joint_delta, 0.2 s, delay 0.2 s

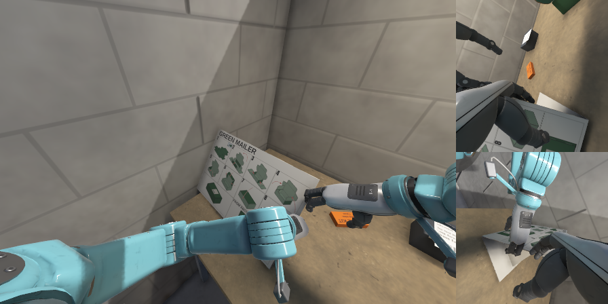R joints 64 31 -38 122 69 -90 -20, 463 -89 225, 31 -3 -95, 12 99 0, 69, tips 15 5 125, 21 89 125, 5 88 125. L joints 46 8 -57 126 7 -107 13, 425 3 123, 25 27 -93, -72 69 1, 60, tips 15 -8 125, 21 -85 125, 2 -82 125. Torso joints 259. Base. Head 26 35. Camera 165 36 552, 74 36 -57, 44 -90 0

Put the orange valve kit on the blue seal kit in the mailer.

R503495496495495499502502t500501500i500499500m498504500 L493508511503501504506499t500500500i500500500m498503500
